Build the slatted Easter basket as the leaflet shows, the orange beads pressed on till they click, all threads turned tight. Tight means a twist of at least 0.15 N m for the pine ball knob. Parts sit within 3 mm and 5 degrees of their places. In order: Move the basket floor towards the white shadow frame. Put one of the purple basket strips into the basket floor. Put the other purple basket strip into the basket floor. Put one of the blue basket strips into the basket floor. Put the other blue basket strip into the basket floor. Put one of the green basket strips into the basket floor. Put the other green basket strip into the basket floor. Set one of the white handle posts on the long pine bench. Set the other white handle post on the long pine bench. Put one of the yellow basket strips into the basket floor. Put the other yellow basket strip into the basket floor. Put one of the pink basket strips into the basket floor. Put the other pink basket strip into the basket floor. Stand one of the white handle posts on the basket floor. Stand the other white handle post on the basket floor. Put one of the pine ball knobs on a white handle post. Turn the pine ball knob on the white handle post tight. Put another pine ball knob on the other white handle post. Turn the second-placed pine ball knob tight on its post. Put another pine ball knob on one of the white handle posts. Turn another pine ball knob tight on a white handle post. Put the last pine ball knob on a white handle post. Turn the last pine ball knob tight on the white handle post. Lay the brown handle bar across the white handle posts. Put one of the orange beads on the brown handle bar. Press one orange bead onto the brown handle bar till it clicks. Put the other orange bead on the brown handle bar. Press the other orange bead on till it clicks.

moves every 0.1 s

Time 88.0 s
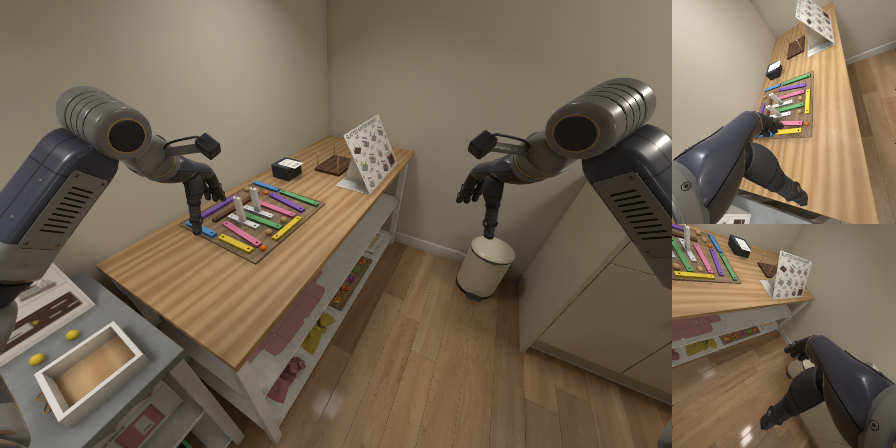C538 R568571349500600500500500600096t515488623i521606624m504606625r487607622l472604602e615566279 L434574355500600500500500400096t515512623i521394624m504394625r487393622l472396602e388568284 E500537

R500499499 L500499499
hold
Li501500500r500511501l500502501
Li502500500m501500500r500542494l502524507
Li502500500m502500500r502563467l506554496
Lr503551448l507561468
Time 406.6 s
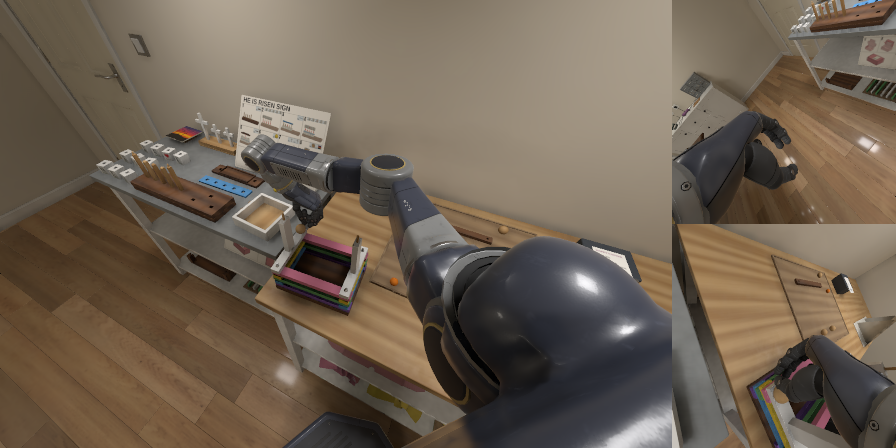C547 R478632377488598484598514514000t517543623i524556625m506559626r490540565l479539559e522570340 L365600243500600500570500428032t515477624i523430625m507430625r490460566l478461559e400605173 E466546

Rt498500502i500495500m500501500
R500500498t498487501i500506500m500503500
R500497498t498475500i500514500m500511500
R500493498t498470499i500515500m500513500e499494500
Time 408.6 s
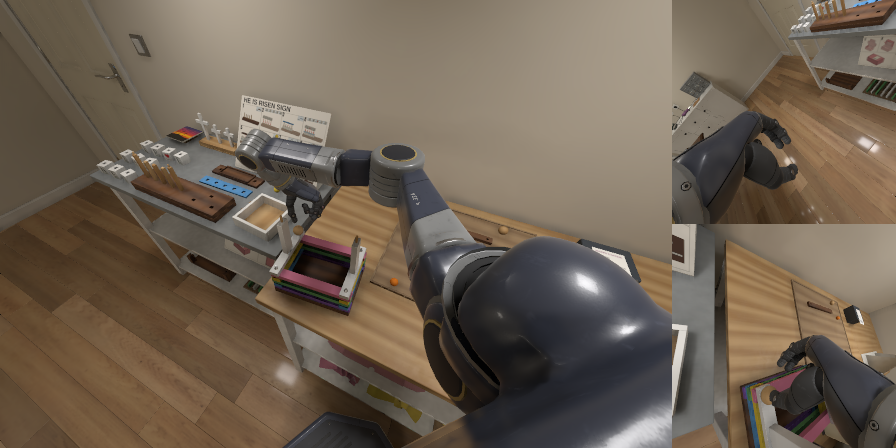C547 R477625376493598482590514541038t515520625i524572626m506573626r490540566l479539559e528566342 L365600243500600500570500428032t515477624i523430625m507430625r490460566l478461559e400605173 E466546

R498499496500460501500
R497499496501459501500
R497500496501459501500e523493501
R498500496501459500500e524491500
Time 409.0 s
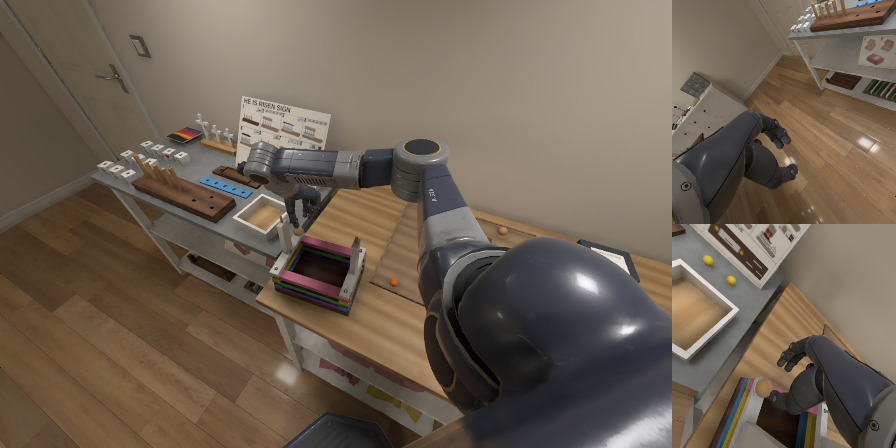C547 R475626375505598482543514589038t515520625i524572626m506573626r490540566l479539559e538562342 L365600243500600500570500428032t515477624i523430625m507430625r490460566l478461559e400605173 E466546

R498499496500459500500e527494499
R498499496500459501500e528497498
R498500496500459501500e529500496
R498500495499459501500e527503495
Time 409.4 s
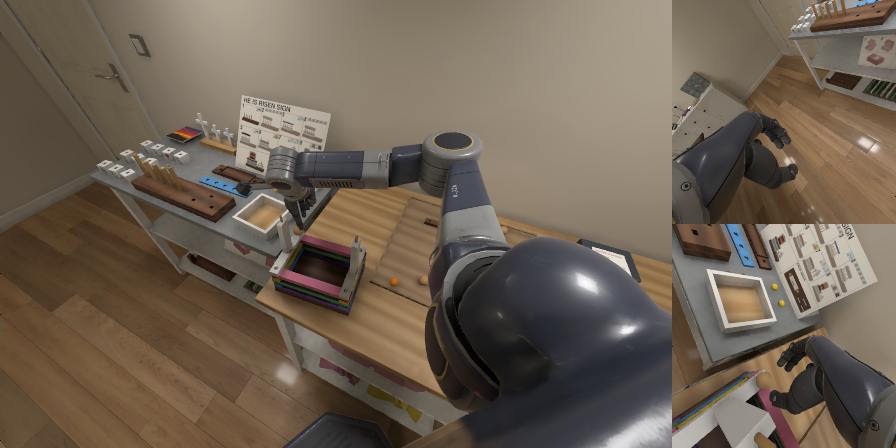C547 R474626373515598488482514597038t515520625i524572626m506573626r490540566l479539559e550560341 L365600243500600500570500428032t515477624i523430625m507430625r490460566l478461559e400605173 E466546

R498500495499459501500e527503494
R498500496499458501500e523504494
R499500496500458501500e519508494
R499499496500459501500e514511495
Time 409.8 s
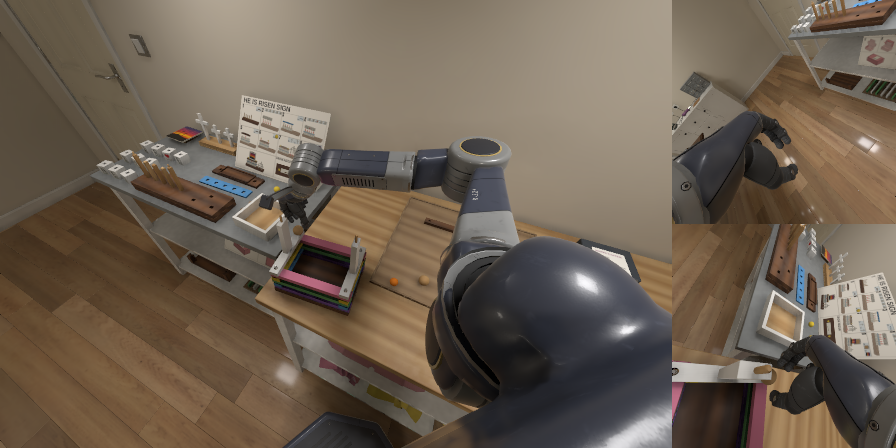C547 R473626372518598498427515567038t515520625i524572626m506573626r490540566l479539559e560562339 L365600243500600500570500428032t515477624i523430625m507430625r490460566l478461559e400605173 E466546

R499499496499460501500e510512496
R499501496499463501500e504512498
R499502497500468501500
R500502498500479500500
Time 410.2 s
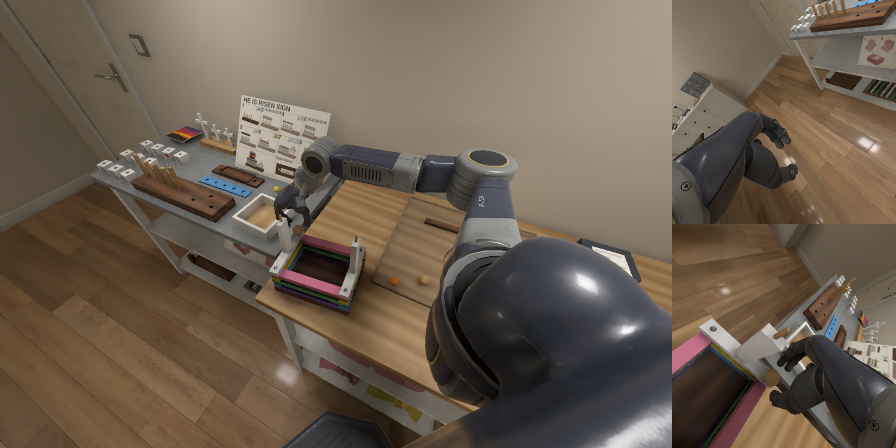C547 R472626371516599507403514519038t515520625i524572626m506573626r490540566l479539559e563567337 L365600243500600500570500428032t515477624i523430625m507430625r490460566l478461559e400605173 E466546

R501502498500489500500
R501501498500495500500
R501500499
hold
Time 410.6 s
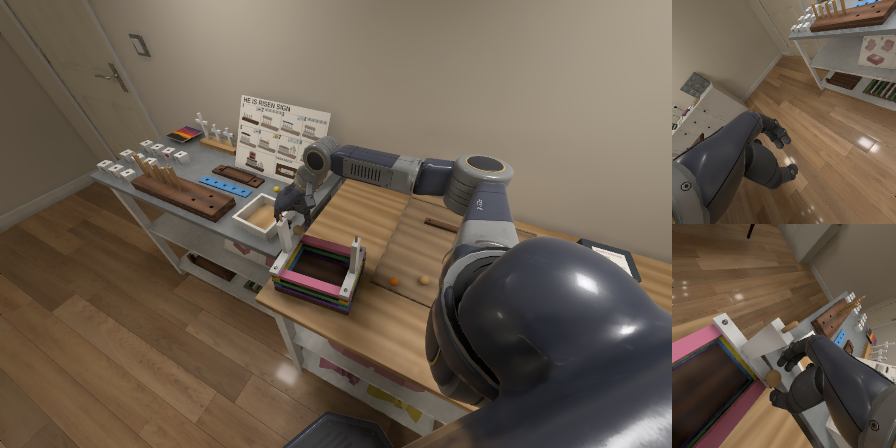C547 R472627370515599508401514509038t515520625i524572626m506573626r490540566l479539559e562569337 L365600243500600500570500428032t515477624i523430625m507430625r490460566l478461559e400605173 E466546

hold
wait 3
R500502498t500503499i499498499m500498499
R500505498t501510498i499495499m500495499r500500499l500500499
R500508498t501504500i500498500m500498500r499500500l501500500
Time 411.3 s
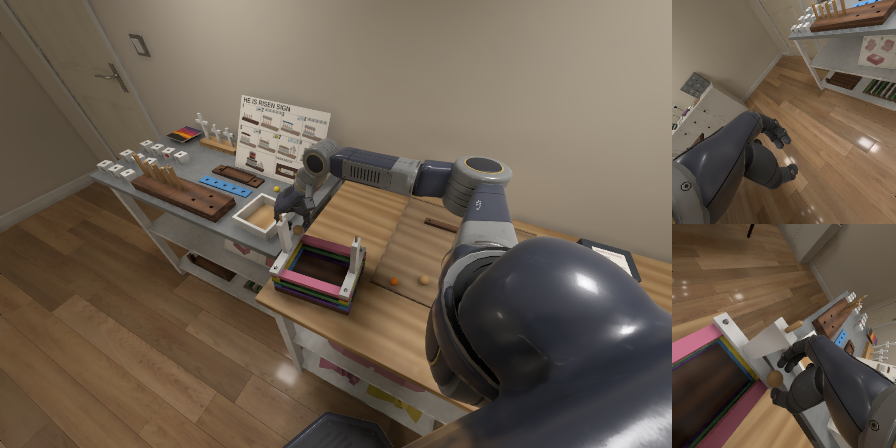C547 R472628370515598508401514509029t515526624i523569625m506570625r490540565l479539559e562569337 L365600243500600500570500428032t515477624i523430625m507430625r490460566l478461559e400605173 E466546

R500510498t501510498i500496499m500496499r500500498l500500499
R501510498t500500501i500500501m500499500r500500501l500500501
R501507499t499497501i500501501m500501501
Rt499494501i500502501m500502501
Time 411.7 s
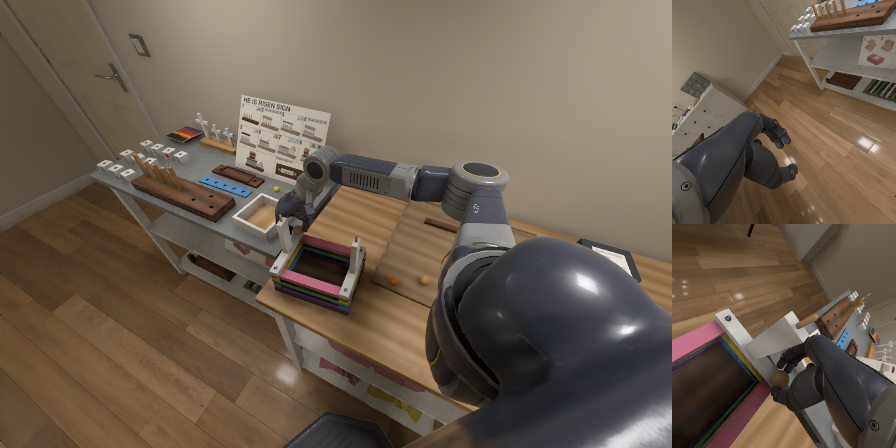C547 R472632370515598508401514509027t515527624i523569625m506569625r490540566l479539560e562572337 L365600243500600500570500428032t515477624i523430625m507430625r490460566l478461559e400605173 E466546

hold
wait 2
R501500500t500505500i500495500m500495500
Rt500506500i500494500
Rt500506500i500494500m500495500
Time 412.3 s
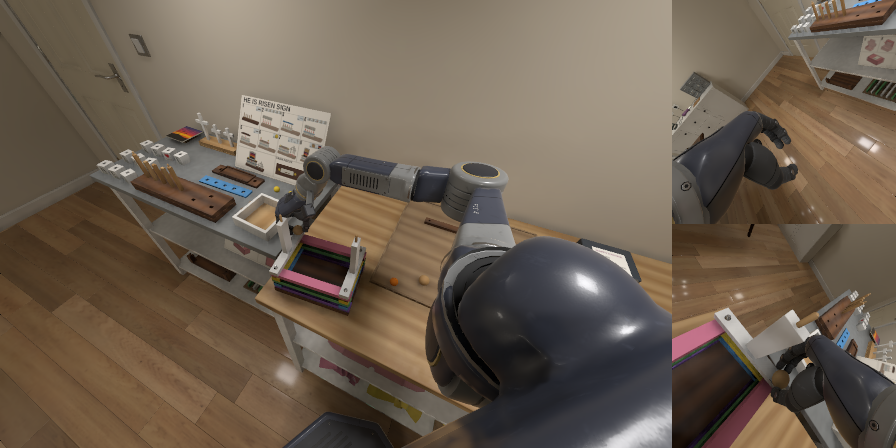C547 R472632370515598508401514509026t515526625i524566626m506567626r490540566l478539560e562572337 L365600243500600500570500428032t515477624i523430625m507430625r490460566l478461559e400605173 E466546

R501500499501501500500t500501500i500499500m500499500
Rt501507498i500497498m500496498r500500499l500500499
Rt501513496i499494498m500494497r500500497l501500497
Rt502517495i499492498m500492497
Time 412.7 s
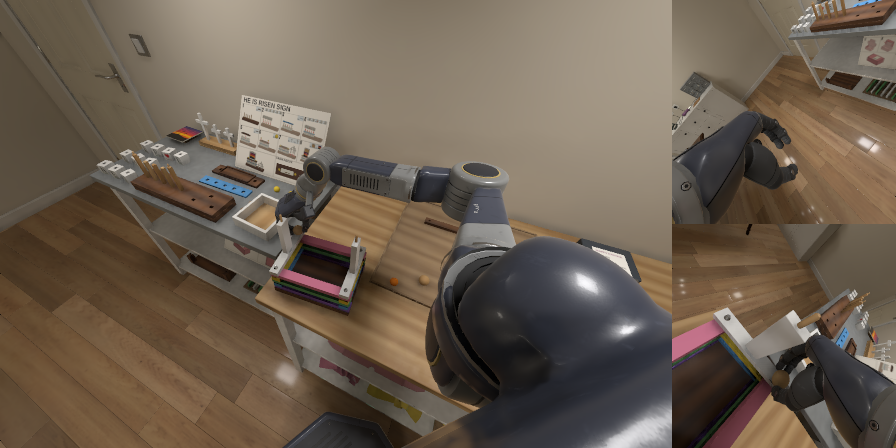C547 R472632370515598509402514510024t515527624i524565625m506567626r490540566l478539559e562572337 L365600243500600500570500428032t515477624i523430625m507430625r490460566l478461559e400605173 E466546

Rr500500497l501501497
R501499499500503501500t501515496i499492498r500500497l501500497
R501499499501505501500m499492497l501500498
Rr500500497l500500498
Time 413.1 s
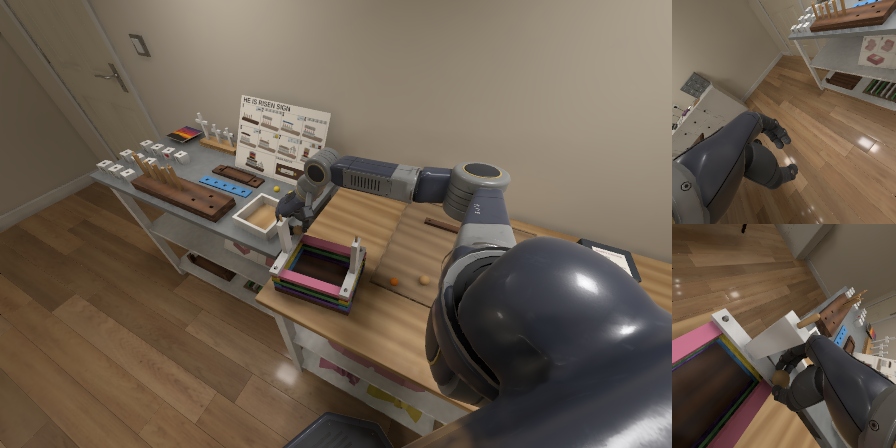C547 R472632370515599509402514512022t514528624i524564625m507566625r490540562l479539555e563572337 L365600243500600500570500428032t515477624i523430625m507430625r490460566l478461559e400605173 E466546

hold
Rt503515496m500492497r500501497l500500498
hold
Rt503518494i498491497m500490496r500501498l500501498
Rt505529489i497485495m500485494r500501499
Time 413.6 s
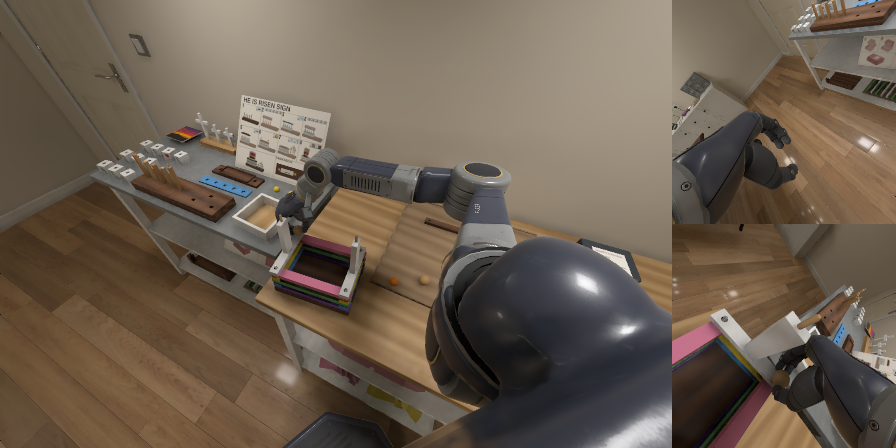C547 R472632370515598509402514514022t514529624i524564625m506566625r490541558l479540552e563572337 L365600243500600500570500428032t515477624i523430625m507430625r490460566l478461559e400605173 E466546

R501500500500502500500t505533487i497483494m499483493r500501499
R500499500501508500500t505533486l500501499e500492501
R500499500502514500500i497483494m499483493r499501499
R500499500501518500500t507533486l500501499
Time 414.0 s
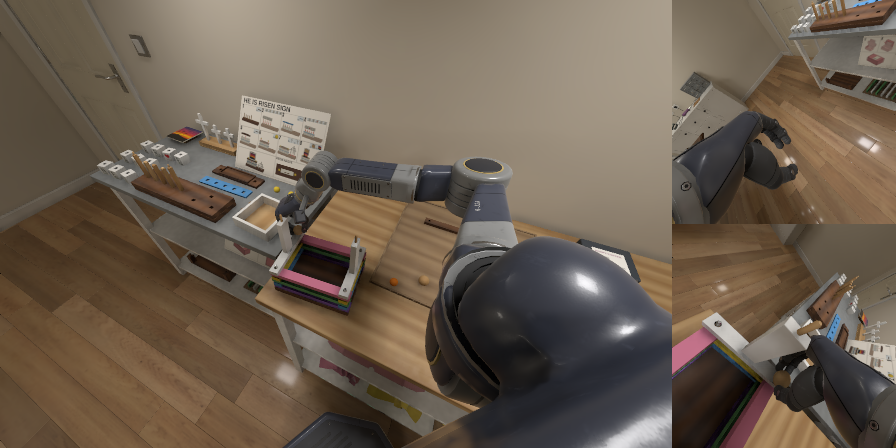C546 R472633370517598508405514528020t511529624i524563625m505566625r490542557l478541551e563570337 L365600243500600500570500428032t515477624i523430625m507430625r490460566l478461559e400605173 E466546

R500499500500518500500t509533486m500482492r499501499
R501499500500511500500
hold
R501499499t512533486
hold
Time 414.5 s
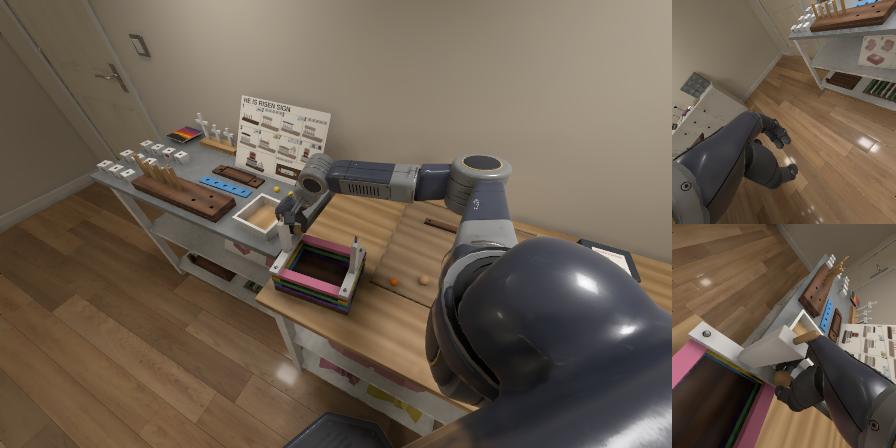C547 R472633370518598506410514540020t510530624i523563625m506566625r489543556l478542551e562568337 L365600243500600500570500428032t515477624i523430625m507430625r490460566l478461559e400605173 E466546

hold
R501499499500518500500t514533486
R501499500500533500500e487494505
R500499500501524500500
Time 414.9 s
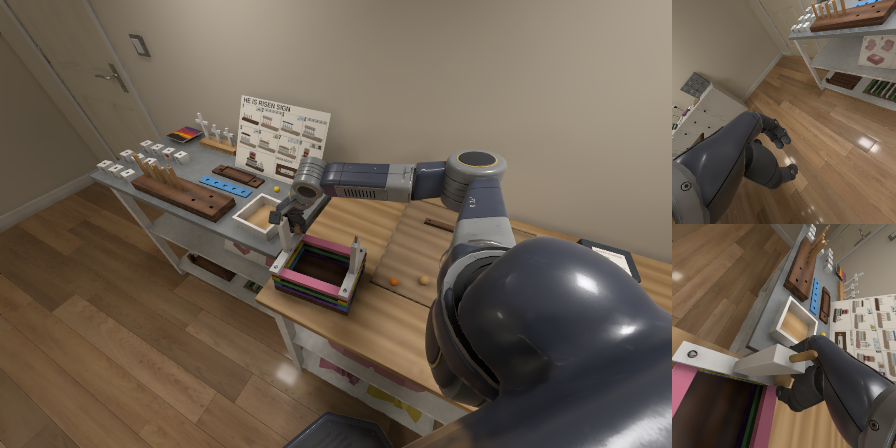C547 R472633370519598500424514564019t509530624i523561625m506567625r489543556l478542551e560567338 L365600243500600500570500428032t515477624i523430625m507430625r490460566l478461559e400605173 E466546

R500499499501509500500t516534485m499481491
Rt510532486m500480491
Rt497516493m500484494
R502499499i499489496m500496500
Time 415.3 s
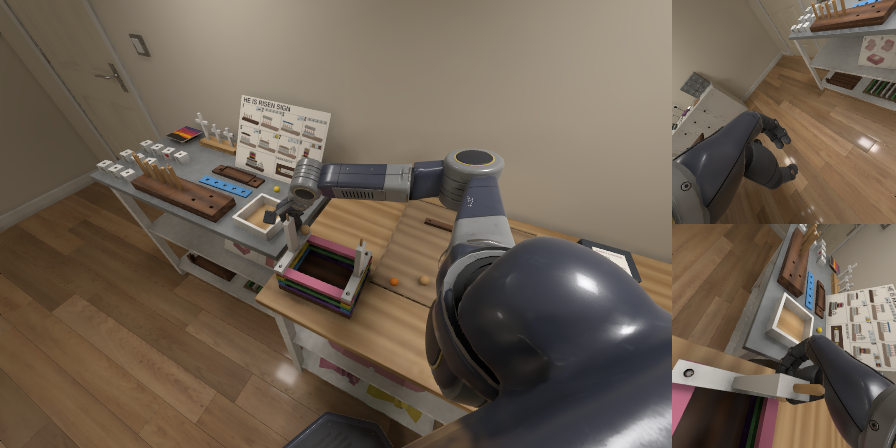C547 R472632370518598501427513567000t521548618i522557623m506551620r489543556l478542551e559567338 L365600243500600500570500428032t515477624i523430625m507430625r490460566l478461559e400605173 E466546

Rt497512494
Rt498513494i499488496
Rt498509496i499491497m500499499r500500501l500500501
Rt497495502i500500499m500507502r500499504l501498503
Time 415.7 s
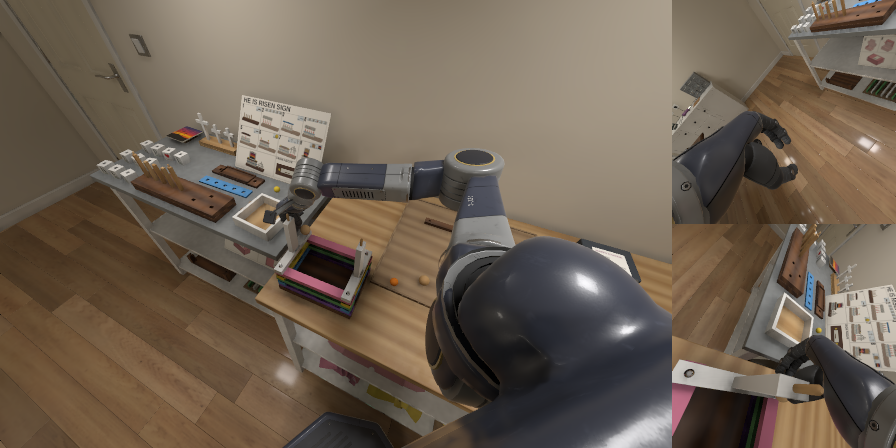C547 R472632370519598501427513567000t519548619i522557624m506552620r490542557l478542551e559566339 L365600243500600500570500428032t515477624i523430625m507430625r490460566l478461559e400605173 E466546

R501501498t496479505i501510501m501516504r501497506l501497505
Rt496476505i501513501m501518504r500499505l501499504
Rt497480504m501512503l500499503
R501500500500499500500t497484502m500505501r500500502
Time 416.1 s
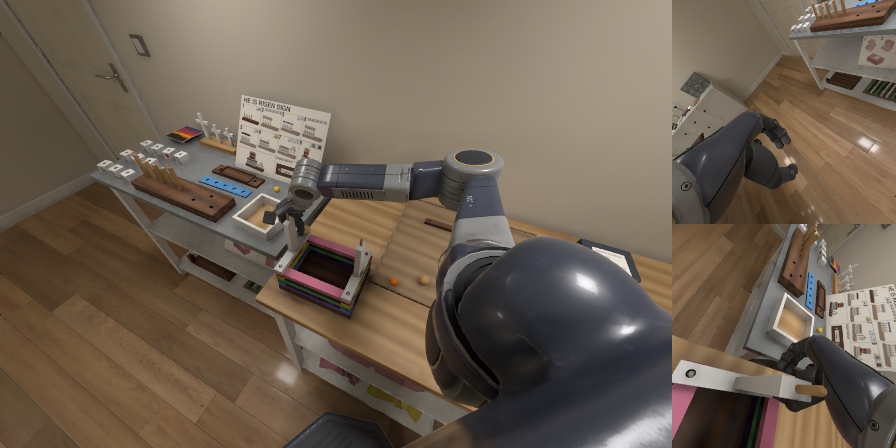C547 R472633370519598500427514566029t516526624i523570625m507570625r490541562l478539556e559567339 L365600243500600500570500428032t515477624i523430625m507430625r490460566l478461559e400605173 E466546

Rt497489501r500500502l500500502
Rt498493500r500500502l501500502
R501499499500489500500r500500502e504497499
R501499498500472500500t500502500r500500502l501500502e507495498
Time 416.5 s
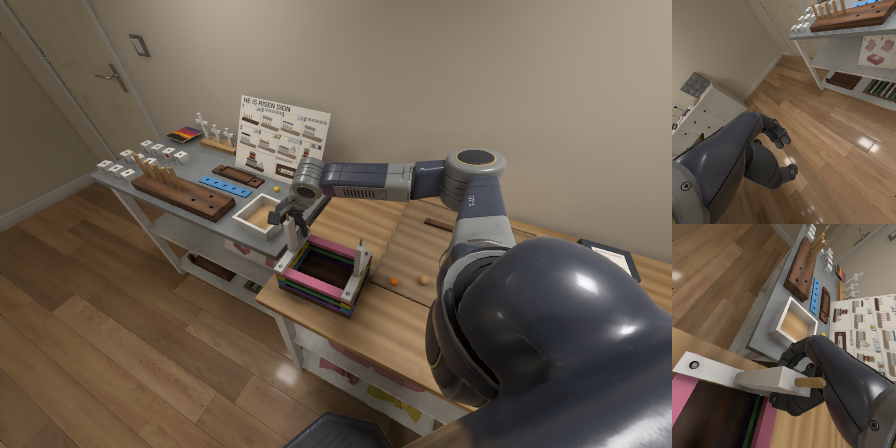C547 R472633370519598502418514556038t514518625i523570625m506570625r490541565l479539558e559566339 L365600243500600500570500428032t515477624i523430625m507430625r490460566l478461559e400605173 E466546

R502499499499462500500t501505500
R502499500497461501500t500506500l500500501
R502499502496462501500t498506499
R502500503493461500500t497506499
